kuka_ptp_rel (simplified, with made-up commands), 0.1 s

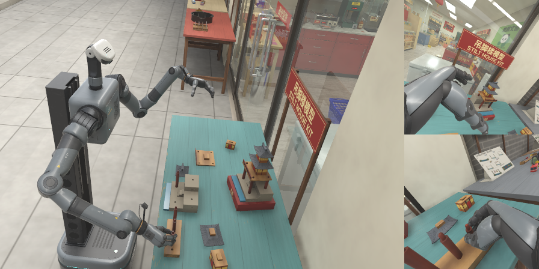R joints -23 62 -4 91 -132 1 -98, 509 -440 60, 67 51 -54, 61 -79 0, 9, tips 17 32 123, 24 58 124, 6 58 124, -13 40 59. L joints 16 28 28 122 71 -79 47, 566 296 419, 26 -88 -41, -97 -22 -13, 96, tips 17 13 122, 29 -106 124, 6 -107 125, -18 -107 121. Torso joints 707. Base. Camera 561 -1429 1273, 2 84 -55, 99 5 11

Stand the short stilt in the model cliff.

R: PTP_REL {A1 -1.75, A2 0.73, A3 2.76, A4 2.45, A5 0.92, A6 1.90, A7 -0.06}
R: GRIP(0.0)
